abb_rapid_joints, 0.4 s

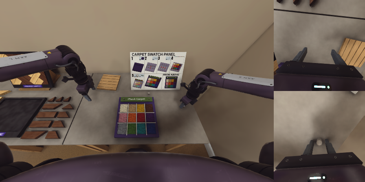R joints 101 59 -127 95 -62 3 -85, 466 -353 838, 0 0 -100, 51 -86 0, 40. L joints 111 52 -121 95 -74 11 42, 502 304 940, 0 0 -100, 100 0 0, 84. Torso joints 735. Base. Head -1 52. Camera 132 -1 1439, 62 -1 -79, -1 -100 0
T_ROB_R: MoveAbsJ [101.2,58.7,-127.2,95.5,-61.8,2.9,-85.0], vmax, fine, tool0;
T_ROB_R: g_MoveTo 39.8;
T_ROB_L: MoveAbsJ [110.5,51.7,-120.9,95.3,-74.4,11.2,41.7], vmax, fine, tool0;
T_ROB_L: g_MoveTo 84.2;
Set_torso [735.1];
Set_base [0.0,0.0,0.0];
Set_head [-0.6,51.6];

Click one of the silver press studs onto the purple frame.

T_ROB_R: MoveAbsJ [101.2,58.7,-127.2,95.4,-61.9,3.0,-85.0], vmax, fine, tool0;
T_ROB_R: g_MoveTo 8.8;
Set_base [0.0,-0.1,0.0];
Set_head [-0.5,51.6];
